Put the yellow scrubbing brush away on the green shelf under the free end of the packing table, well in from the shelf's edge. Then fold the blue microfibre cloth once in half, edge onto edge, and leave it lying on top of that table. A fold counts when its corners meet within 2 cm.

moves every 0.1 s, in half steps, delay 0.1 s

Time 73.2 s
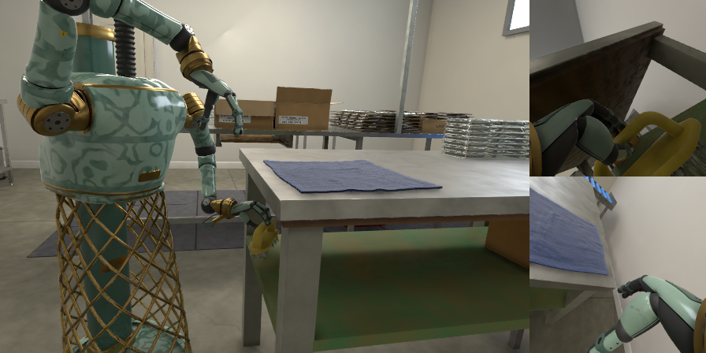C512 R477513416500600500582500443081t513490603i518589604m503590605e419460389 L503588479575559471447581525016t513479604i518450605m504450604e449540533

hold
hold
hold
L521500508499492502500
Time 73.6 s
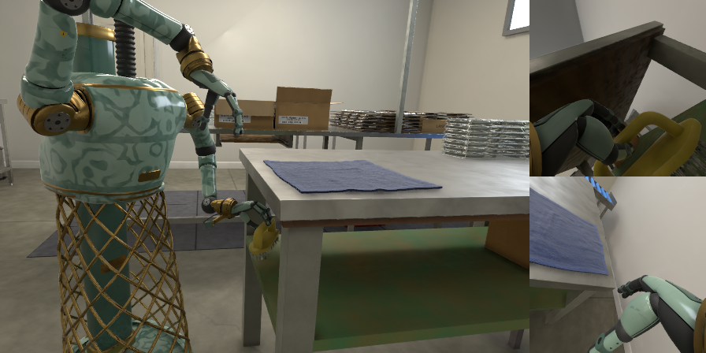C512 R477513416500600500582500443081t513490603i518589604m503590605e419460389 L503588479575559470447581525016t513479604i518450605m504450604e449541533

L547502517501484504500
L565502526502478507500
L578502532502474509500
L584506535499474510500
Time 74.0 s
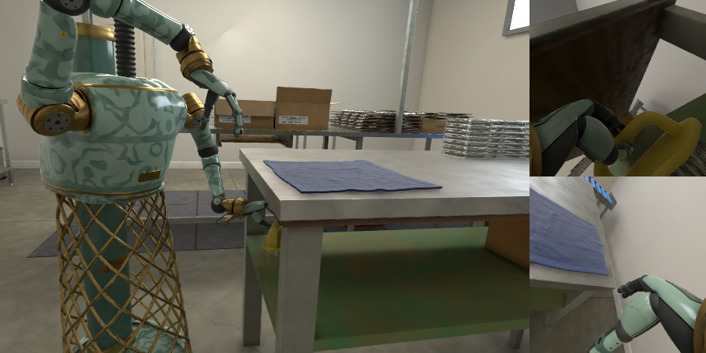C512 R477513416500600500582500443081t513490603i518589604m503590605e419460389 L517589484576563483439578517016t513479604i518450605m504450604e452542531

L584510535499474510500
L576514531499474510500
L567516529500476508500
L554518523500480506500
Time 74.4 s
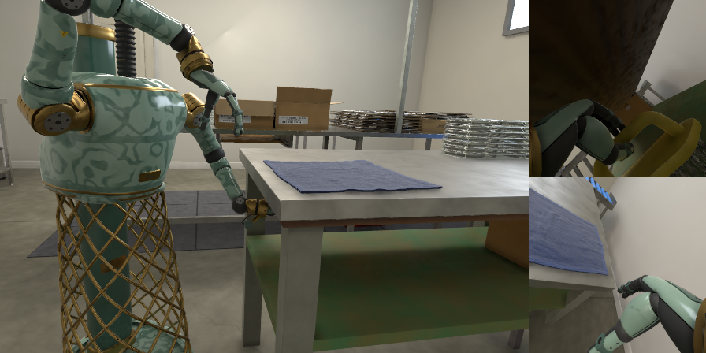C512 R477513416500600500582500443081t513490603i518589604m503590605e419459389 L535593492573568496432573505016t513479604i518450605m504450604e458546527

L541520517498486506500
L526520511499490504500
L517518507499494502500
L509516505499496502500t501489498i499508497
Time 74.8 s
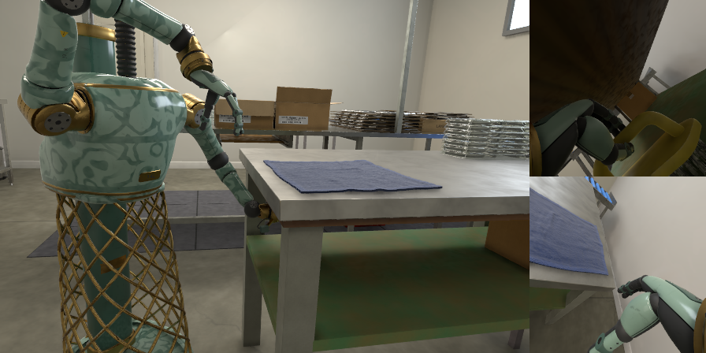C512 R477513416500600500582500443081t513490603i518589604m503590605e418459389 L542598495571570502430571498016t513479604i518450605m504450604e461549522

L505514504
L503514503500498500500
L500512500
L498506499
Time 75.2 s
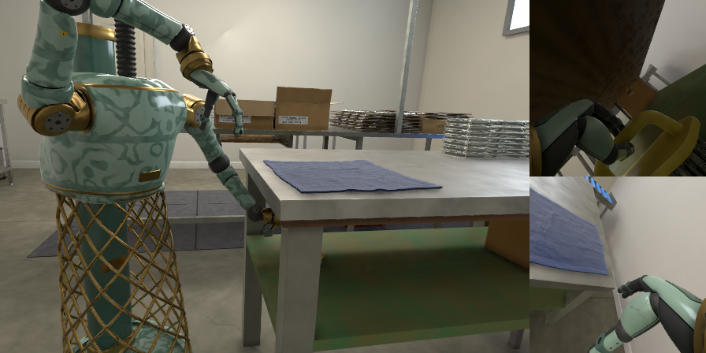C512 R477513416500600500582500443081t513490603i518589604m503590605e418459389 L544600496571571502429571497016t513479604i518450605m504450604e462551520

hold
hold
L500502500500500500500t500493499i499507498m500504499
L500498500t500498500i500502500m500501500
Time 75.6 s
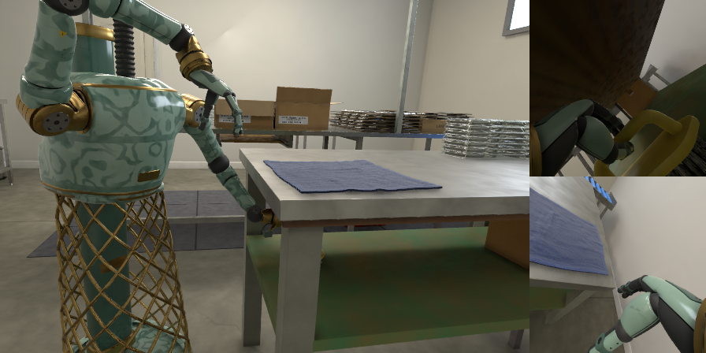C512 R477513416500600500582500443081t513490603i518589604m503590605e419460389 L543601496571570503430571497016t513478604i518450605m504450604e462551519

Lt500501500i500499500m500499500
Lt500502500i500498500m500498500
Lt500503500i500497500m500497500
Lt500504500i500496500m500496500
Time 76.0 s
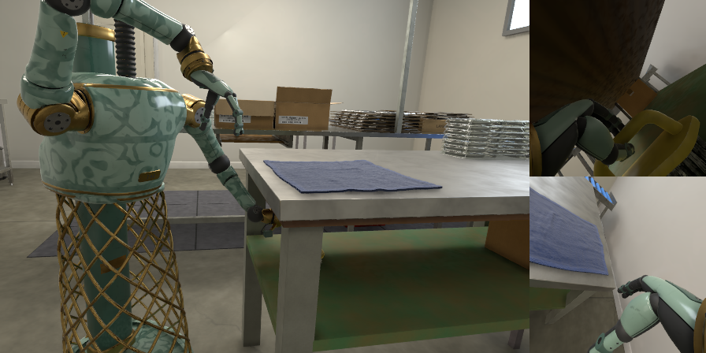C512 R477513416500600500582500443081t513490603i518589604m503590605e419460389 L544601496571571503429571497020t513481604i518448605m504448605e462551520

Lt500511500i500485500m500486500
L496496501t500512500m500487500
L487488501t500510500
L478478498t500501500m500496500e481494516
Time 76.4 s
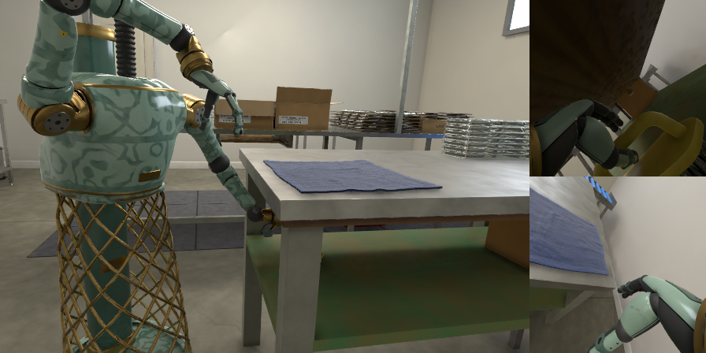C512 R477513416500600500582500443081t513490603i518589604m503590605e419459389 L543600496571571503430571497044t513491604i518434606m504435605e462551520

L471472498t500496500
L466470497
L459470491499504498500
L455476483497510497500
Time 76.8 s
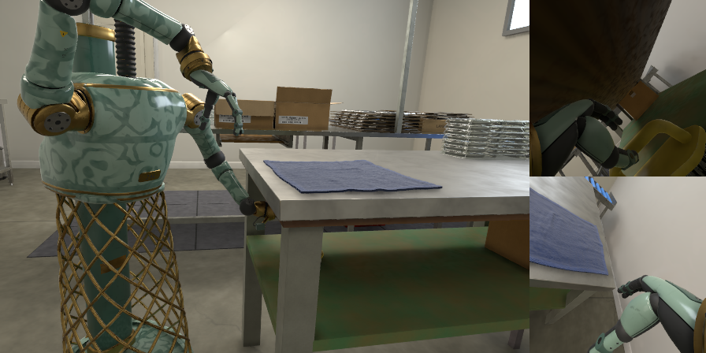C512 R477513416500600500582500443081t513490603i518589604m503590605e419459389 L537594495571571502430571497044t513490604i518433606m504433605e458548525

L452494470495518496500
L451512460493524496500
L452522456490528497500
L453524452490532497500
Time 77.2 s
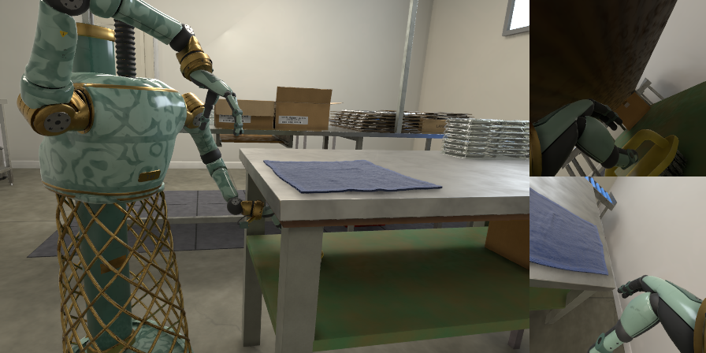C512 R477513416500600500582500443081t513490603i518589604m503590605e419459389 L525595486572568486432573505044t513489604i518433606m504433605e454546528

L452526449490532497500
L449528451490532499500
L448526457489534501500
L443524466491536504500
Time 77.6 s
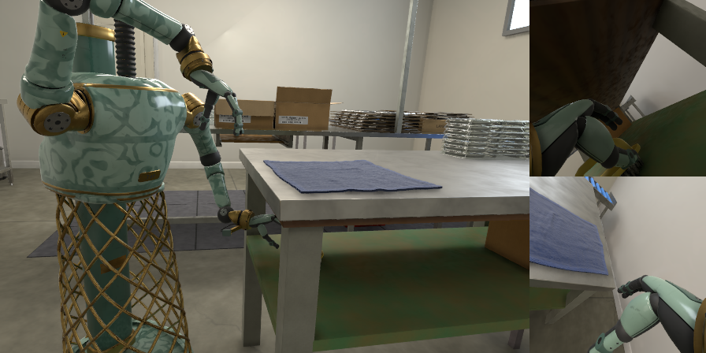C512 R477513416500600500582500443081t513490603i518589604m503590605e419459389 L514601475566566463435574516044t513489604i518433606m504433605e454548526

L440520475492536506500
L435516486491534510500
L432512498492532512500
L429510508494532515500
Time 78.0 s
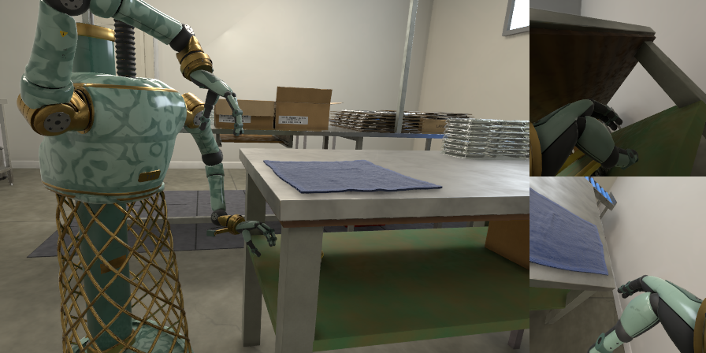C512 R477513416500600500582500443081t513490603i518589604m503590605e419459389 L499604471549567444436571529044t513489604i518433606m504433605e456545528

L429506516496532515500
L433502519498530516500
L440502521498524516500
L451500520498518514500
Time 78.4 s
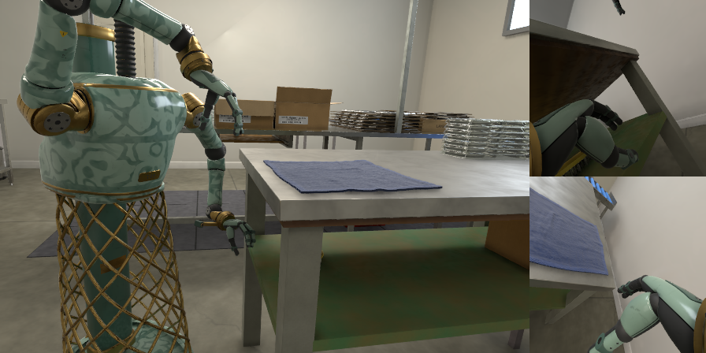C512 R477513416500600500582500443081t513490603i518589604m503590605e419460389 L484605475527570433435564541044t513489604i518433606m504433605e458541531

L472500511500510508500
L491500504
hold
hold
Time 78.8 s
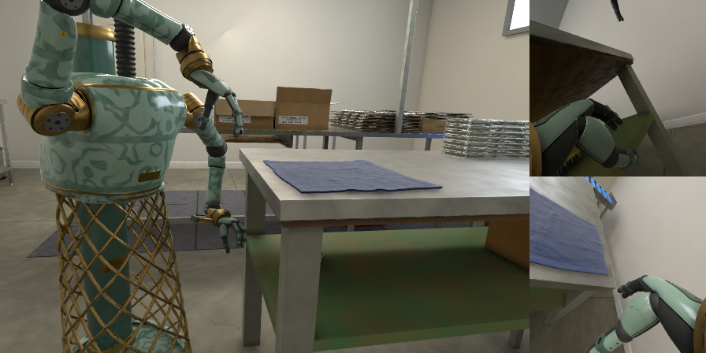C512 R477513416500600500582500443081t513490603i518589604m503590605e419460389 L480606476521570432435562544044t513489604i518433606m504433605e459539532

R501504511495494495500t500504501i500496501m500496500 L479498509501508504500
R505508520490488491500t500512501i500488501m500488500 L456496523501514511500t500491499i500506499m500502500
R507510527488486491500i500487501m500488500 L440496535502520517500t500497500i500502500
R509512529489484489500t500512500i500489500m500488500 L430494543502524521500t500489499i500508499m500504500
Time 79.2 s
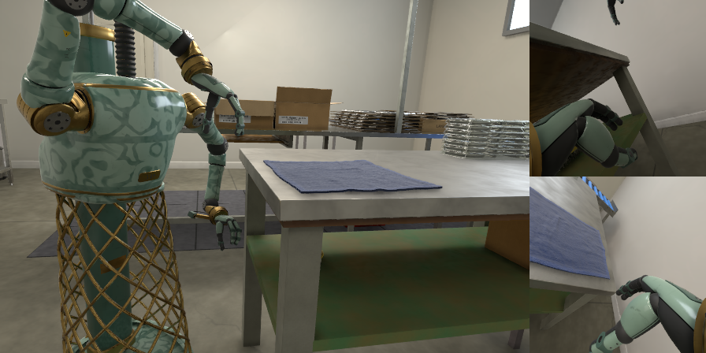C512 R478514419504600495585494448071t513498605i518580606m503582605e419459391 L474605480512572431435558549038t513485604i518436605m504434605e459537533

R510514530487482486500t500511500i500490500m500488500 L423492547504524524500t500502500i500499500m500501500
R510514530485482486500t500511500i500490500m500488500 L420488549503524526500
R510514530485480486500t500510500i500494500m500497500 L423484547503526526500
R510514530487480486500t500502500i500498500m500498500 L426478544505526526500
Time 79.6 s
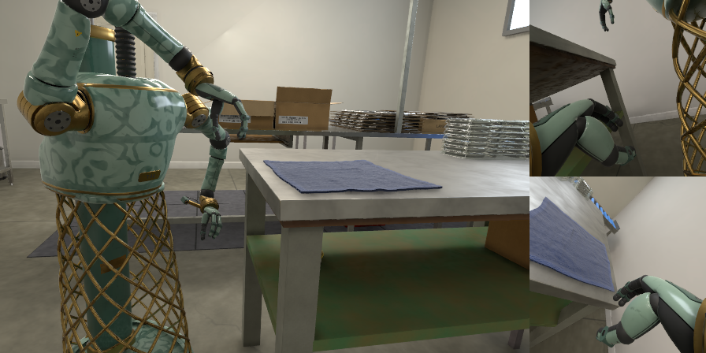C512 R482517427517597485591478464042t513512605i518566606m503567605e422458399 L454602492482573434436542564037t513485604i518436605m504435605e461531536

R509512529487480486500t500505499i500495499m500497499 L431472539507526527500
R509512527487478486500t501519496i500485497m500491498 L437466534505526526500
R510514525487478486500t500505500i500496500m500498500 L443460528507524527500
R508512525490478485500t500495501i500505501e518510517 L448454523507524527500
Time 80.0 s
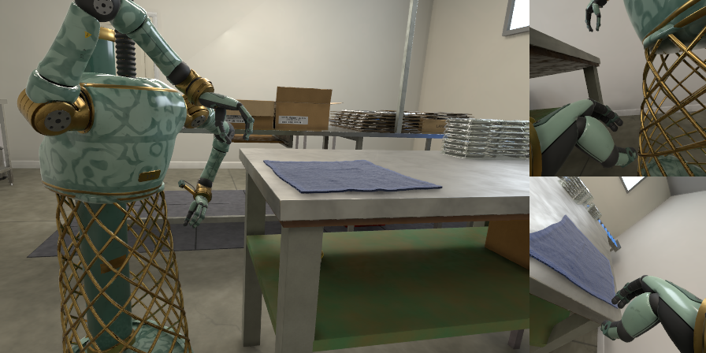C512 R485520432528594479592467480024t513523603i518557604m503562604e424458404 L440596500459570442442528576038t513486604i518435605m504435605e464526537

R506510522490478485500m500503501e523516508 L454444516507524527500
R506512522490478485500e520514510 L462436508509524527500
R507510521489478487500t500497500 L473424499509524527500
R507510519489478487500 L484414491510522525500
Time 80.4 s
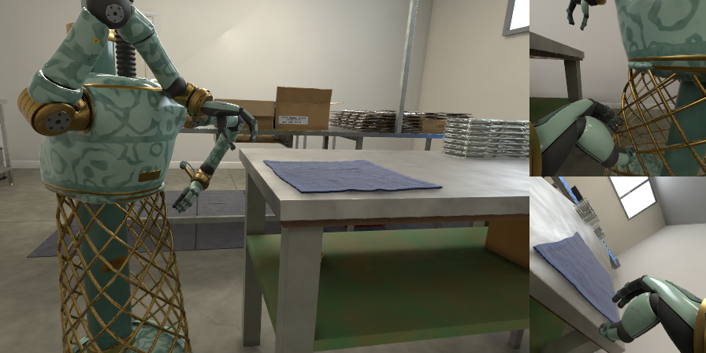C512 R487522438543588477590456498037t513515605i518565606m503565605e427461406 L431583503435563457453511587038t513486604i518435605m504435605e473516536

R506508516491478487500 L499406487513522522500
R503508513491476487500 L516402488514524516500
R501506511491476487500 L534404491514524508500
R502506509489476489500 L549410497515524500500
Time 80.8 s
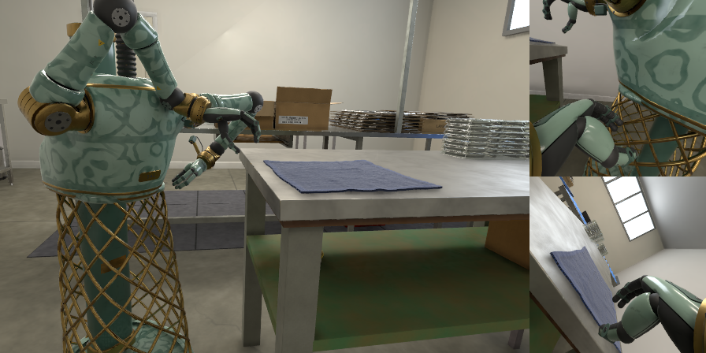C512 R489524441555581479584448517038t513514604i518565606m503565605e429462408 L432561502421556477469495595038t513486604i518435605m504435605e489499524

R500504508488476491500 L562418502513526489500e525408378
R499504504490476491500 L573428508511526482500
R496502501490476491500 L577436513508524477500
R496500499490476491500 L579442515507524475500
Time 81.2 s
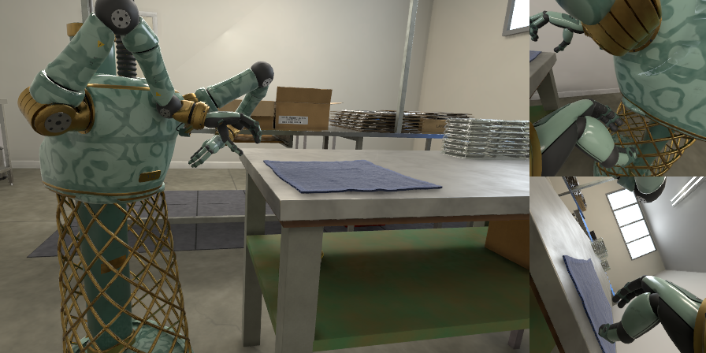C512 R490525443565574484573444539038t513514604i518565606m503565605e430463406 L449543504425567501489486598038t513486604i518435605m504435605e494476492

R496498499490474491500 L580450518505524472500
R498500499488474492500 L580458518502522471500
R499500502487476494500 L580462520500522469500
R501500502489476495500 L582464520500522469500
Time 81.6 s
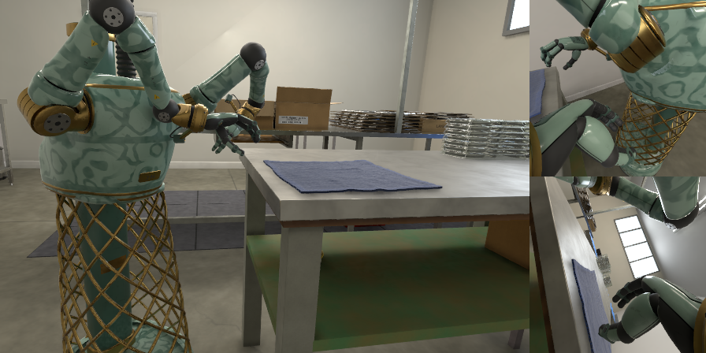C512 R490524443571569491561445557038t513514604i518565606m503565605e430463402 L467533509443581515503483598038t513486604i518435605m504435605e488468481

R501498504491474493500 L584466519498520468500
R502500507491474495500 L587468516497520466500
R504500509488474497500 L588470514495518465500
R505500512488474497500 L590472512493516467500e494492529
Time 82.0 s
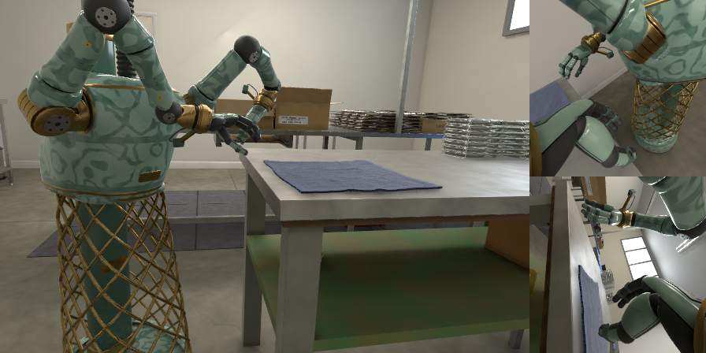C512 R492524445575567501546448572038t513514604i518565606m503565605e430465396 L487526513466592521513482598038t513486604i518435605m504435605e485465482

R506500514488474497500 L595474508493516465500
R508500517488474497500 L599476502491514464500
R510500517488476499500 L601480497489510466500
R511502520487476501500 L600484490489506466500
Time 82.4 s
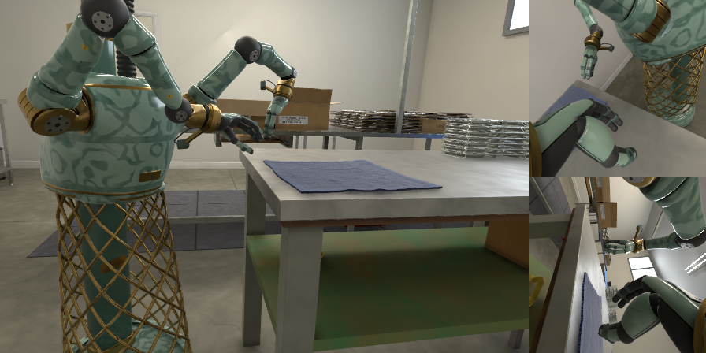C512 R494524449575566509529455584038t513514604i518565606m503565605e432467393 L510521513491598518518484597038t513486604i518435605m504435605e486465489

R512500524487474501500 L598488481489500466500
R512500524485476500500 L598492475486496467500
R512500526485478502500 L596498468486492469500
R512502530485476502500 L594504461488488470500
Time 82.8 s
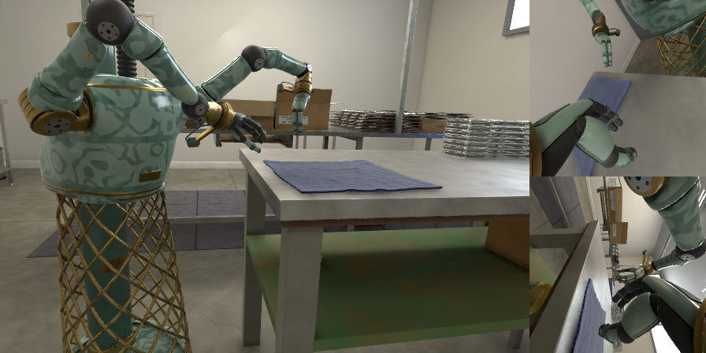C512 R497525454572567514515464592038t513514604i518565606m503565605e434470392 L529520509511599511514488598038t513486604i518435605m504435605e489469493

R515502529483476502500 L593508455487484472500
R515502529483478502500 L590510450487480472500
R514502531484478500500 L587514447487478472500
R514504531484478500500 L585516447489478472500
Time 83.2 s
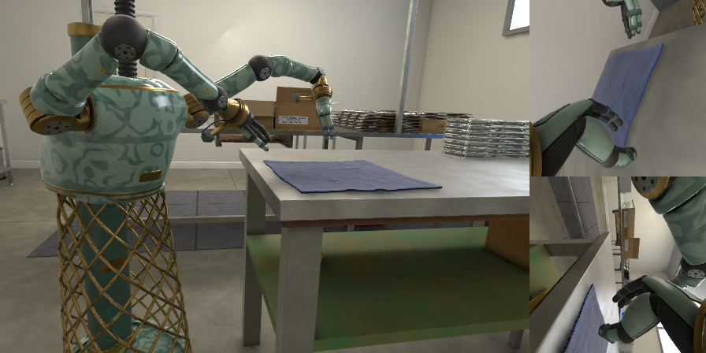C512 R502525462568571518497478598038t513514604i518565606m503565605e440478392 L553523498531595506497495600038t513486604i518435605m504435605e494476493

R513508528482478499500 L585518449489478472500
R513510528484478498500 L580520451490478475500
R510514525487482496500 L563522459493482479500
R507518521490486497500 L541522470494488484500
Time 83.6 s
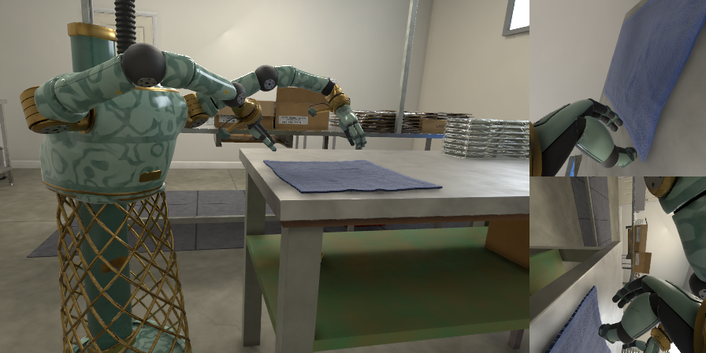C512 R505527467566573520482489598038t513514604i518565606m503565605e445486395 L570527489544590507482501598038t513486604i518435605m504435605e498482490

R501512511494492498500 L519512484495494488500
hold
hold
R494498498500500500500
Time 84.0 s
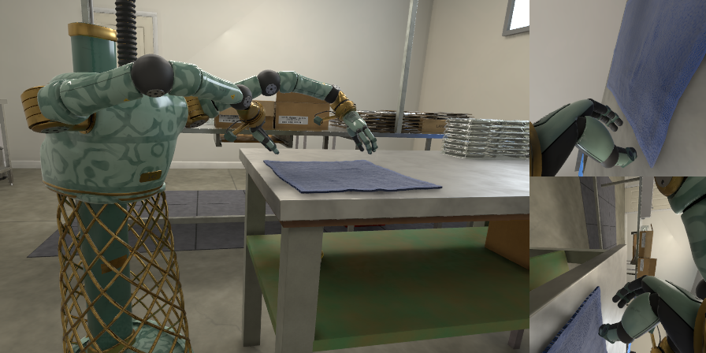C512 R506530469565573520477493597038t513514604i518565606m503565605e447490399 L575529486549587507478505598038t513486604i518435605m504435605e500485488

hold
hold
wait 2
R494500500
R492500500 L490498497
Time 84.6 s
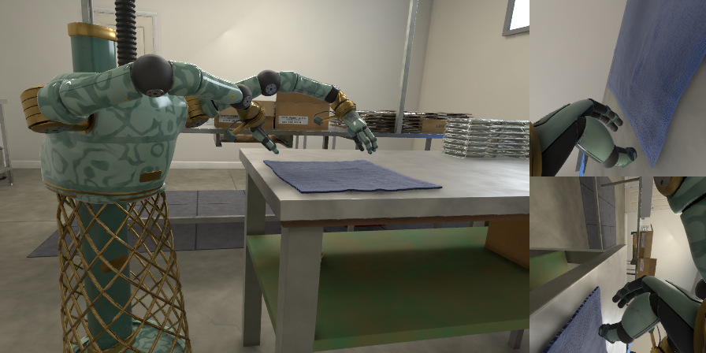C512 R506530469565573520477493597038t513514604i518565606m503565605e447490399 L575529486549587506479505598038t513486604i518435605m504435605e499485489

hold
hold
hold
R498510499 L491512502
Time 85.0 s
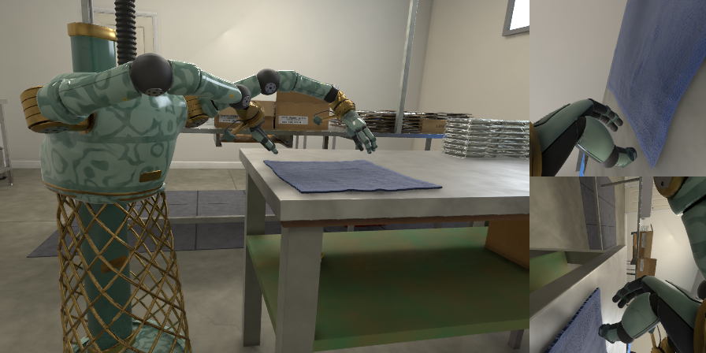C512 R505530469565573520477493597038t513514604i518565606m503565605e447489399 L574529486549587506479505598038t513486604i518435605m504435605e499485488

R498522499502502499500 L491524504498500501500
R498526499 L491526502e505514512
R498524499 L491524502
R496520499502500501500 L491520502
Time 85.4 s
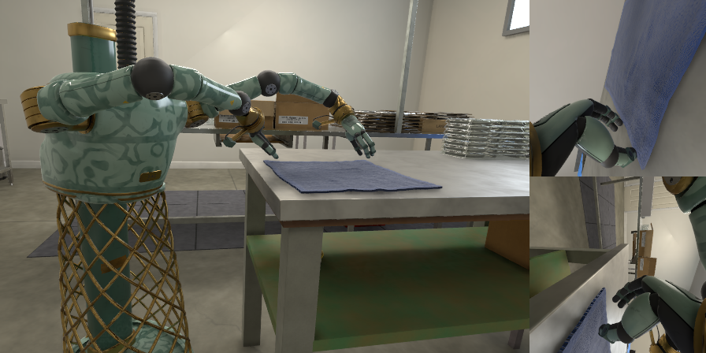C512 R506534469566572520478492597038t513514604i518565606m503565605e448492398 L574534486549587505479506598038t513486604i518435605m504435605e500485489

R496516499 L492518500
R496514499 L494514498
R496512499 L494510498500498500500
L494506500
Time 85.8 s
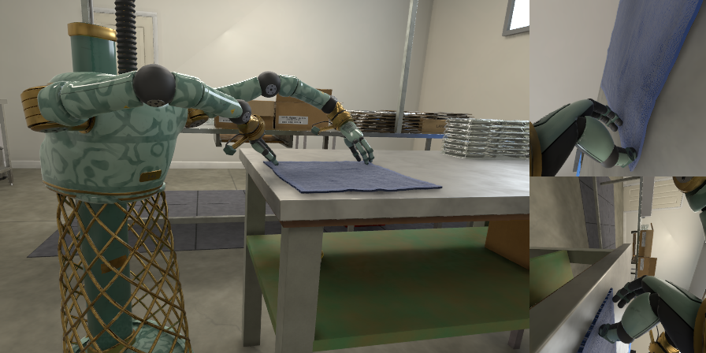C512 R506538469566572521478491597038t513514604i518565606m503565605e449494398 L573538487549587505479506598038t513486604i518435605m504435605e500486489

hold
Lt501501501
hold
Rt501505500i500495500m500496500 Lt501497500i500504500m500504500
Rm500495500 Lt501495500
